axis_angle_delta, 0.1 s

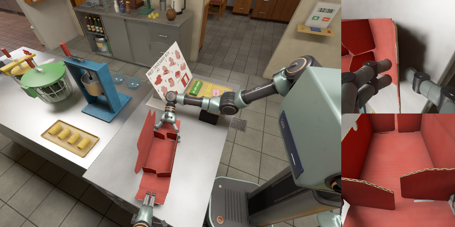R 584 -111 24, -1 87 -50, 100 2 1, 126, tips 0 -77 144, 12 79 143, -12 75 146. L 577 211 42, 10 -70 -71, 8 71 -69, 16, tips 0 17 146, 12 -16 147, -12 -16 146. Base. Camera 451 344 796, 14 -63 -76, -98 -20 -1

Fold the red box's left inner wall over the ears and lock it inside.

right position: 0.0 -0.1 -0.2; rotation: -0.31 0.90 -0.30 0.1; gripper: 12.2; thumb: 0.0 2.2 0.6; index: 0.0 -0.7 0.3; middle: 0.0 -2.8 0.7
left position: 0.1 -0.1 0.0; gripper: 1.5; thumb: 0.0 -0.2 0.0; index: 0.0 0.3 0.0; middle: 0.0 0.2 0.1
base: 0.0 0.0 0.0
